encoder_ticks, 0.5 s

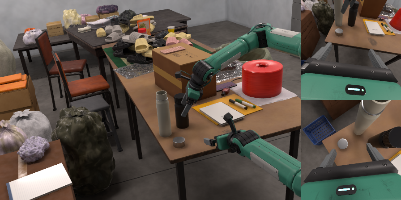R joints 21 89 -32 108 -119 64 47, 525 -609 180, 39 -27 -88, -36 -93 12, 90. L joints 68 0 -94 85 -101 19 -11, 485 -328 167, 0 -92 -40, -100 0 0, 110. Torso joints 606. Camera 986 672 870, -21 -88 -42, -95 28 -11
2284,3063,1680,3279,689,2775,2578,90,2822,2047,982,3011,893,2259,1922,110,606

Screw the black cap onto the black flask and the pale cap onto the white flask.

2280,2919,1650,3237,548,2790,2613,90,2822,2048,982,3012,890,2259,1925,110,606
